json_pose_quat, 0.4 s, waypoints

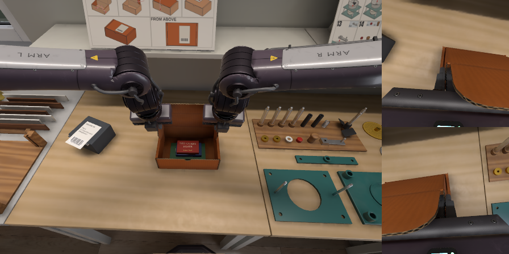R 512 -90 179, 35 -1 -94, -7 -100 -2, 2. L 516 110 178, 35 0 -93, 3 -100 2, 2. Base. Head 0 51. Camera 131 0 648, 63 0 -78, 0 -100 0
{"right": {"position": [0.512, -0.090, 0.179], "rotation": [0.002, -0.983, 0.037, -0.180], "gripper": 0.002}, "left": {"position": [0.516, 0.110, 0.178], "rotation": [0.005, 0.983, 0.016, 0.180], "gripper": 0.002}, "base": [0.000, 0.000, 0.000], "head": [0.002, 0.889]}

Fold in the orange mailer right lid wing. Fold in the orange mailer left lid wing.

{"right": {"position": [0.482, -0.091, 0.141], "rotation": [0.003, -0.933, 0.027, -0.358], "gripper": 0.000}, "left": {"position": [0.486, 0.112, 0.141], "rotation": [0.012, 0.933, 0.009, 0.359], "gripper": 0.000}, "head": [0.004, 0.891]}
